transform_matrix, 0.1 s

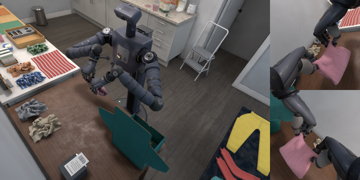R 436 11 273, 9 10 -99, 96 26 12, 5, tips 14 28 124, 21 49 125, 3 48 126, -13 47 122, -28 49 110. L 456 103 273, 5 -14 -99, -76 63 -12, 3, tips 17 -36 125, 21 -54 127, 4 -54 125, -13 -49 122, -27 -49 109. Base. Camera 895 736 1057, -57 -42 -71, -67 73 11
right matrix: -0.268 0.959 0.094 0.436 0.961 0.259 0.102 0.011 0.074 0.118 -0.990 0.273; gripper: 0.005; thumb: 0.014 0.028 0.124; index: 0.021 0.049 0.125; middle: 0.003 0.048 0.126; ring: -0.013 0.047 0.122; little: -0.028 0.049 0.110
left matrix: -0.644 -0.764 0.046 0.456 -0.761 0.633 -0.139 0.103 0.077 -0.124 -0.989 0.273; gripper: 0.003; thumb: 0.017 -0.036 0.125; index: 0.021 -0.054 0.127; middle: 0.004 -0.054 0.125; ring: -0.013 -0.049 0.122; little: -0.027 -0.049 0.109
base: 0.000 0.000 0.000

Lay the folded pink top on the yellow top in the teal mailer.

right matrix: -0.268 0.959 0.094 0.436 0.961 0.259 0.101 0.011 0.073 0.117 -0.990 0.273; gripper: 0.000; thumb: 0.020 0.069 0.105; index: 0.018 0.025 0.112; middle: 0.005 0.035 0.118; ring: -0.013 0.048 0.122; little: -0.028 0.050 0.110
left matrix: -0.644 -0.764 0.047 0.457 -0.761 0.633 -0.139 0.106 0.077 -0.125 -0.989 0.273; gripper: 0.000; thumb: 0.022 -0.080 0.100; index: 0.018 -0.025 0.113; middle: 0.005 -0.044 0.120; ring: -0.012 -0.048 0.122; little: -0.028 -0.049 0.109
base: 0.000 0.000 0.068
